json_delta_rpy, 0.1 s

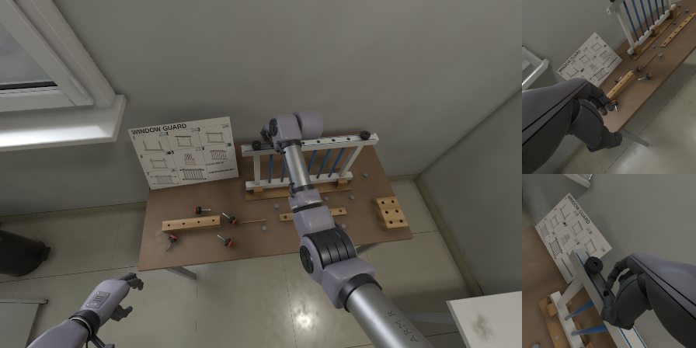R 710 -103 343, 4 1 -100, 87 50 4, 4, tips 15 32 108, 22 59 110, 5 44 65, -12 42 58, -28 39 52. L 288 345 263, 0 -1 -100, -97 26 0, 41, tips 15 -19 124, 23 -74 125, 5 -75 126, -11 -40 66, -27 -38 59. Base. Head -6 60. Camera 226 -7 990, 50 -6 -87, -11 -99 0

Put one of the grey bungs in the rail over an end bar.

{"right": {"grip": 0.06, "middle": {"middle_x": 0.0, "middle_y": 0.4, "middle_z": 1.6}, "ring": {"ring_x": 0.1, "ring_y": -0.8, "ring_z": 2.1}, "little": {"little_x": -0.3, "little_y": 0.0, "little_z": 1.3}}, "left": {"grip": 0.42}}
